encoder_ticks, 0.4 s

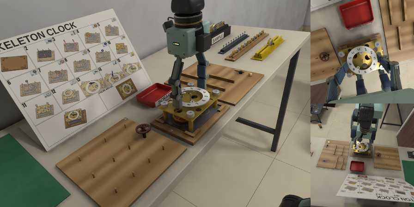R joints 0 25 -1 120 1 35 0, 444 -2 73, 0 0 -100, -2 -100 0, 101. Torso joints 342. Base. Camera 130 451 396, 60 -60 -53, -75 -65 -11
2044,2336,2040,3410,2054,2445,2051,101,342,0,0,2048

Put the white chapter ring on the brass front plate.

2045,2348,2040,3410,2054,2434,2050,96,342,0,0,2048
